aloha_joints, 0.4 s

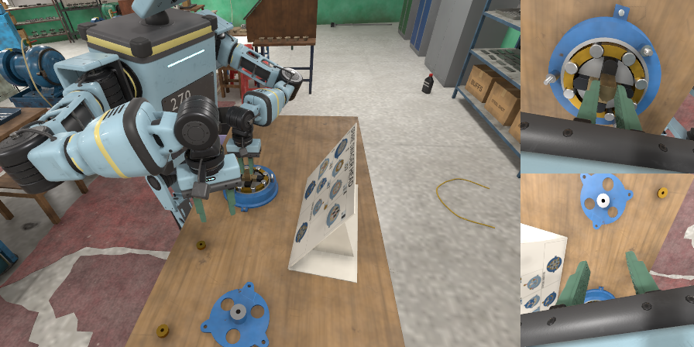R joints 100 60 -81 95 -88 100 79, 462 -378 315, 0 0 -100, -70 -71 0, 50. L joints 73 13 -92 112 64 -93 29, 287 -8 108, 1 1 -100, -94 -35 -1, 21. Torso joints 515. Base. Camera 773 -692 745, -42 67 -62, 87 49 -6
[1.277, 0.230, -1.601, 1.961, 1.121, -1.622, 0.513, 0.19, 1.745, 1.051, -1.417, 1.655, -1.537, 1.751, 1.384, 0.46, 0.515, 0.000, 0.000, 0.000]

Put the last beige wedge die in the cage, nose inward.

[1.262, 0.231, -1.613, 1.946, 1.104, -1.605, 0.501, 0.01, 1.745, 1.051, -1.417, 1.655, -1.537, 1.750, 1.384, 0.46, 0.515, 0.000, 0.000, 0.000]
